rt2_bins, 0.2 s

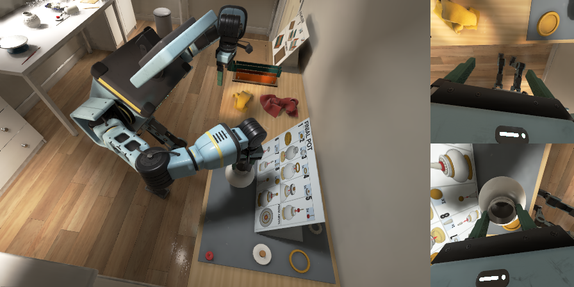R 607 -144 162, 1 -1 -100, -87 -49 0, 57. L 397 171 314, 0 0 -100, 0 -100 0, 110. Base. Camera 632 -564 853, -19 56 -81, 92 39 5

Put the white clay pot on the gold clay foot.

0 121 151 127 129 128 128 142 128 128 128 128 128 128 0 128 128 128
